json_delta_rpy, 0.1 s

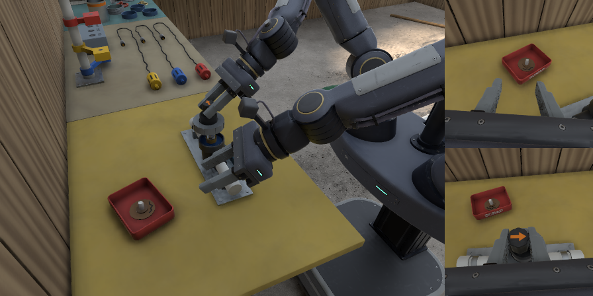R 567 -170 160, 80 2 -60, 3 -100 0, 27. L 631 17 142, 76 -31 -57, -38 -93 0, 50. Base. Camera 746 398 544, -27 -71 -65, -93 37 -2

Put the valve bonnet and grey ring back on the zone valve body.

{"right": {"position": {"x": -0.2, "y": 2.7, "z": -5.5}, "rotation": {"roll": 0.0, "pitch": 0.0, "yaw": 0.2}, "grip": 0.16}}
